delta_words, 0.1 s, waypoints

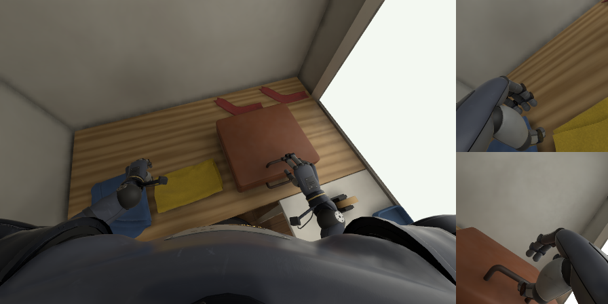R 220 596 247, -25 66 71, -22 -75 62, 41, tips 15 19 125, 24 75 125, 7 75 125, -10 40 66, -21 39 59. L -330 683 252, -6 98 19, 33 20 -92, 36, tips 15 -21 124, 21 -73 125, 4 -73 125, -13 -73 122, -28 -75 109. Base. Head 0 63. Camera 1590, 0 89 45, 100 0 0

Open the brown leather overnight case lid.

R down 4 away 4t499501500m500499500r500500500l501500500 L up 1 near 1 cw 1 close 1t500500500i500501500m500501500r500500500l500500500 B500500500 E500499
